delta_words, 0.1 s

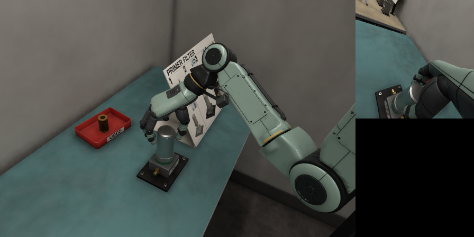R 7 490 524, -1 100 1, -98 0 -17, 54, tips 20 19 149, 31 93 150, 8 93 150, -13 48 80. Camera 636, 5 63 78, 100 -9 0

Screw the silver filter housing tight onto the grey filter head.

R right 1 ccw 20 tipright 1 close 1t500500500i499500500m500500500r500500500
